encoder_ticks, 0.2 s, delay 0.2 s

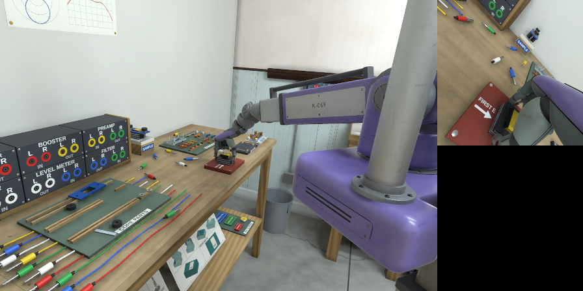R joints -4 75 95 26 -44 -52, 689 114 49, 6 -7 -100, 75 66 0, 35, tips 15 9 122, 15 84 123, 7 34 79, -8 30 70, -17 31 60. Torso joints 701. Base. Camera -312 568 466, 87 -37 -32, -38 -92 5
1997,2899,95,2339,1543,1454,35,15,9,122,15,84,123,7,34,79,-8,30,70,-17,31,60,701,0,0,2048

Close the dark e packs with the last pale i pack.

1997,2904,93,2337,1539,1458,36,15,9,122,15,85,123,6,36,85,-8,31,76,-17,31,68,701,0,0,2048
